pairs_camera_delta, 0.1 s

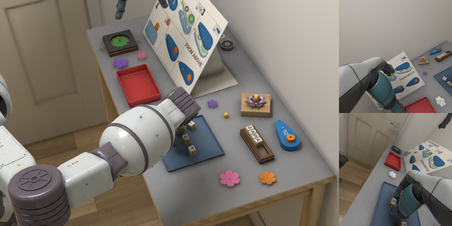R 9 66 1687, 7 71 70, -10 -69 72, 14, tips 21 34 154, 23 83 155, 8 54 93. L -84 -313 1685, 6 72 70, -92 31 -23, 119, tips 21 14 152, 30 -130 154, 6 -130 154. Camera 2117, -6 -72 -70

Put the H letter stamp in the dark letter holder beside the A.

R: position x=+0 y=+6 z=+6 grip=-1 thumb thumb_x=+0 thumb_y=+0 thumb_z=+0 index index_x=+0 index_y=+0 index_z=+0 middle middle_x=+0 middle_y=+0 middle_z=+0 | L: position x=+0 y=+0 z=+0
